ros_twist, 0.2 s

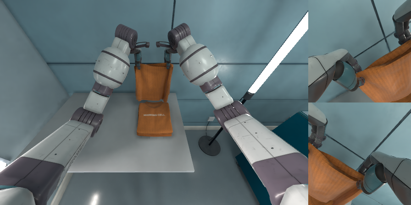R 860 -91 431, 10 1 -100, 100 1 10, 5, tips 19 47 151, 30 72 153, 6 74 153. L 860 114 429, 11 0 -99, -99 -1 -11, 6, tips 26 -46 152, 30 -74 154, 6 -73 153. Base. Head 0 43. Camera 138 3 755, 73 0 -68, 0 -100 0

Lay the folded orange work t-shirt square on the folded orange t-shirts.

right_twist: {linear: {x: 0.000, y: 0.000, z: 0.000}, angular: {x: 0.00, y: 0.00, z: 0.00}}
right_gripper: {position: 0.000}
right_thumb: {thumb_x: 0.000, thumb_y: 0.000, thumb_z: 0.000}
right_index: {index_x: 0.000, index_y: 0.000, index_z: 0.000}
right_middle: {middle_x: 0.000, middle_y: 0.000, middle_z: 0.000}
left_twist: {linear: {x: 0.000, y: 0.000, z: 0.000}, angular: {x: 0.00, y: 0.00, z: 0.00}}
left_gripper: {position: 0.000}
left_thumb: {thumb_x: 0.000, thumb_y: 0.000, thumb_z: 0.000}
left_index: {index_x: 0.000, index_y: 0.000, index_z: 0.000}
left_middle: {middle_x: 0.000, middle_y: 0.000, middle_z: 0.000}
cmd_vel: {linear: {x: 0.000, y: 0.000}, angular: {z: 0.00}}
head: {pan: 0.00, tilt: 0.00}
